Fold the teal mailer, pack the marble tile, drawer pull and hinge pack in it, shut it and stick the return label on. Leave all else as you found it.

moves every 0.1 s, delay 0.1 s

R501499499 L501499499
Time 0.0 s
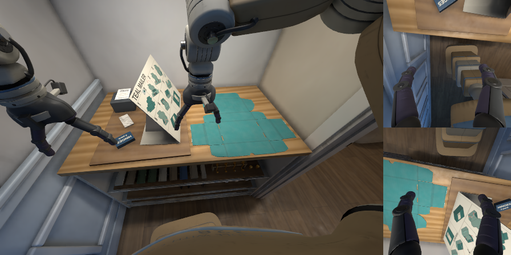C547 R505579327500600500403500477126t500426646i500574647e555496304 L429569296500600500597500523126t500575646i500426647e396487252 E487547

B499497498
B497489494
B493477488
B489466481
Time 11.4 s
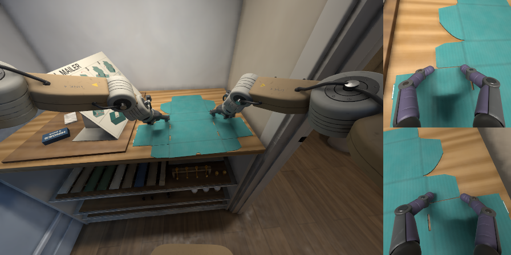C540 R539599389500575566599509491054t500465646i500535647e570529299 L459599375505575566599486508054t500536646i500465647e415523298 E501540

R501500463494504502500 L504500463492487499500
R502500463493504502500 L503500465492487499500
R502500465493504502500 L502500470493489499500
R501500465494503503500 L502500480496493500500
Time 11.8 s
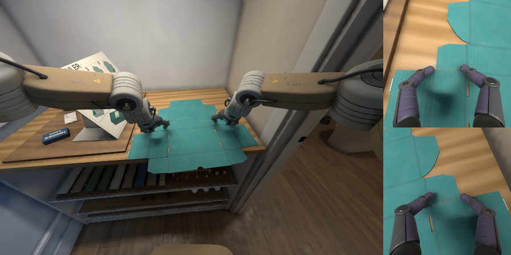C540 R539599374501580560598511485053t500465646i500535646e577524298 L459598361495581558596487527054t500536646i500466646e419520298 E501540

R500500469495503502500 L501500491498497500500
R501500480496502501500 Li500499500
hold
hold
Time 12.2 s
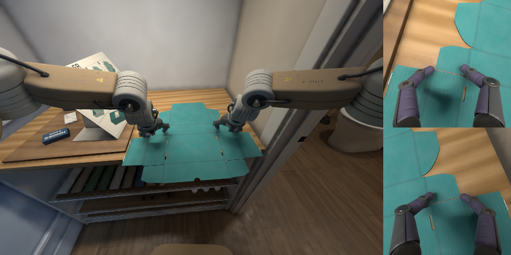C540 R539599363501583555597512481053t500465646i500535646e581521297 L459598356492583555594488533054t500536646i500465646e421519298 E501540

hold
R499485496t500499500i500502501 L500488508500501499500t500498500i500503500
R496472491498499500500 L498478519500503497500t500489498i500515497
R489474474494496499500i500501500 L495480527501509493500t500480495i500529492
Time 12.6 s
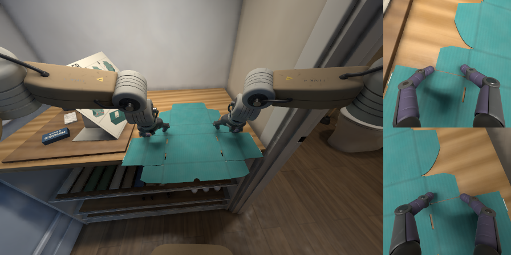C540 R539597362501584555597512480054t500465646i500535647e581520296 L459597357492584554594488532053t500535646i500465646e421518297 E501540

R480486455489492498500t500499500 L492491530503516488500t500475492i500535487
R475493446488490497500e487480494 L491498531504520486500t500506502i500491503
R474496443487490496500e481474491 L490501531504521485500t500515505i500479507
R475498442487490496500e479476490 L491502531504521485500
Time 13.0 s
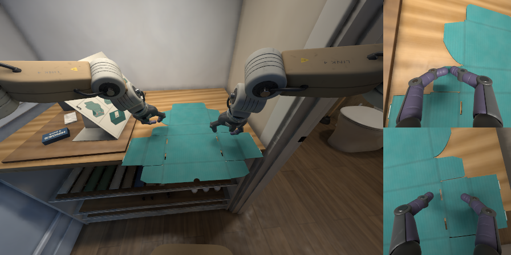C540 R532590346498590544599508489056t500464646i500536647e580512293 L458593370515582556596474513005t500515641i500493639e408521295 E501540

R476499442486490496500 L491502531504521484500
R478501444487491497500 L492502530505520485500
R481505445488492497500 L492502527505519487500
R489512454492495498500 L496501515503512492500
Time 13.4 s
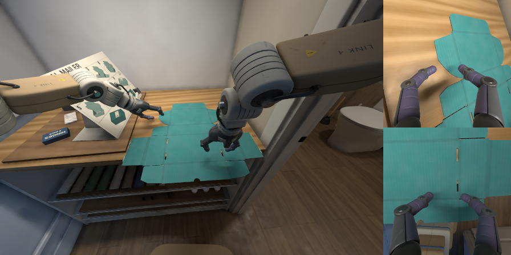C540 R522590322498596528600501502056t500464646i500536647e572504290 L455593383547572550587454484045t500531646i500470647e402531296 E501540

R497517465
R501512480 L501498499
R501504492 L501499498501500500500
hold
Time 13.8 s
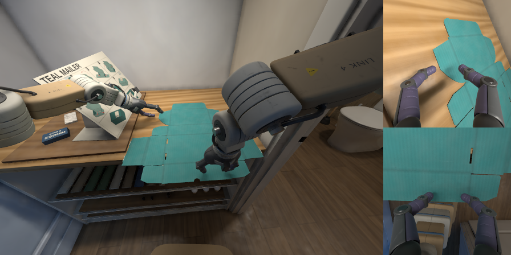C540 R519595307499598521600500507056t500464646i500536647e569506291 L454594388557568546582449474045t500531646i500470647e406535297 E501540

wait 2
R501499498 L501498498
hold
L501497498
hold
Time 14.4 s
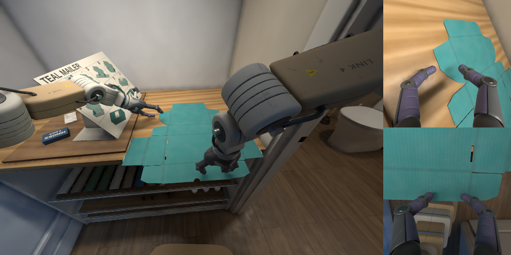C540 R519595307499598521600500507056t500464646i500536647e569506291 L454594388558567547582449473045t500531646i500470647e405536297 E501540

hold
hold
R501505500500499501500
R501511501
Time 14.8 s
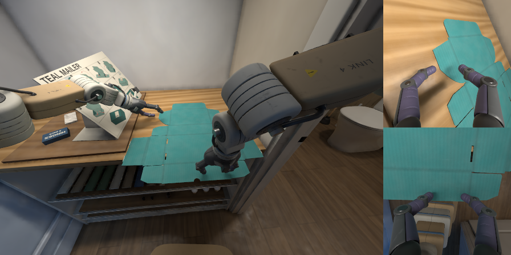C540 R519595307499598521600500507056t500464646i500536647e569506291 L454594388558567547582449473045t500531646i500470647e405536297 E501540

R501514500
R500513500
R500513499
R501512499i500499500 L503499498
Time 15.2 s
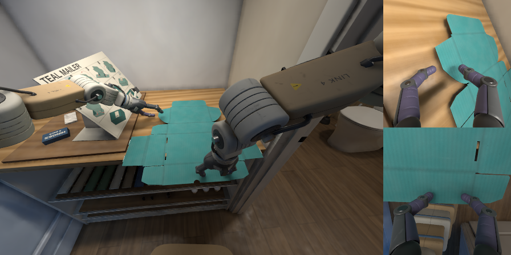C540 R519602308498598521600500507056t500464646i500537647e569510293 L454594388558567547582449473045t500531646i500470647e405535297 E501540

R501507498 L513499499
R501502499 L523499500
R501500499 L529499500499499500500
R501498499 L526500500
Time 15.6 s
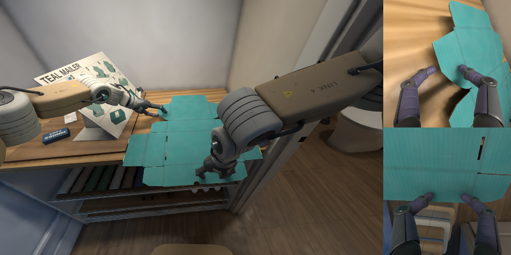C540 R519604308498598521600500507056t500463646i500536646e568512294 L460594388558567546582449473045t500531646i500470647e408536298 E501540

R501489499 L517499499
R501480500
R499473501501500500500
R498473505503500500500 L500498498
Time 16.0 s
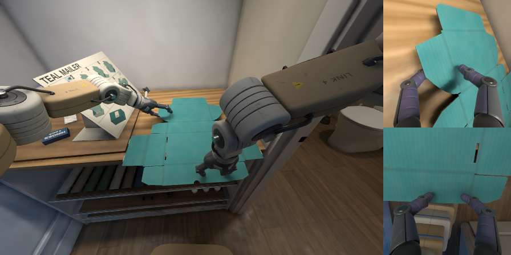C540 R519599308498598521600500507055t500463646i500536647e569509293 L466594388557568546582448474046t500531646i500469647e413536299 E501540

R494480520511500501500e494487493
R491488536518500501500
R488493544522500501500
R487496545522500502500
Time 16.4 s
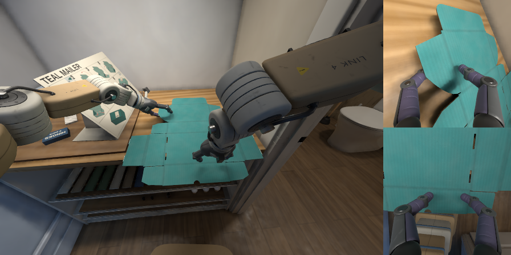C540 R516592319497593538600500507055t500463646i500536647e567504290 L466594389557568546582448474046t500531646i500469647e413536300 E501540

R490503544518500502500
R494510540511500501500
R497514527506500501500
R499515513
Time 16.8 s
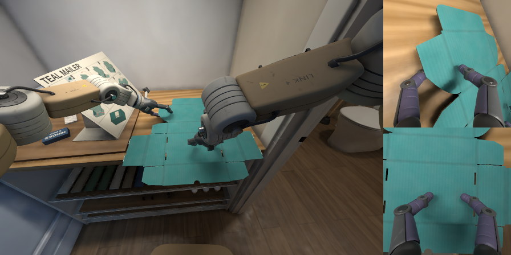C540 R512594337496583556600500507055t500463646i500536647e561509292 L466594389557568546582448474046t500531646i500469647e413536299 E501540

R501515503 Li500499500
R501512499
R501507498
hold
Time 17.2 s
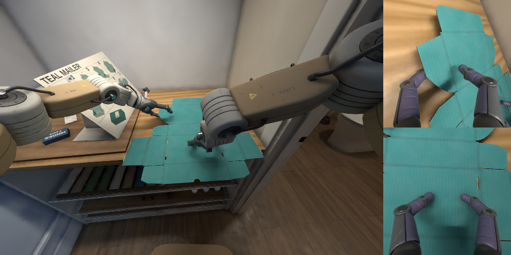C540 R512599340496582558600500507055t500464646i500535646e560513294 L466594389557567546582448474047t500531646i500468647e413536300 E501540

hold
Ri500501501 L501485494502504502500i500502499
L501471489504508503500
L501462482505511504500
